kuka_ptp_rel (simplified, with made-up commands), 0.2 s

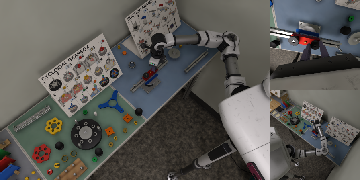R joints 32 93 -82 109 -85 97 -149, 673 183 150, 0 0 -100, 73 -68 1, 29. Torso joints 678. Base. Camera 79 569 1227, 41 -19 -89, -39 -92 1

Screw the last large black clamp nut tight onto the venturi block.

PTP_REL {A1 0.01, A2 0.24, A3 -0.18, A4 -0.04, A5 0.20, A6 -0.22, A7 6.68}
GRIP(0.0)
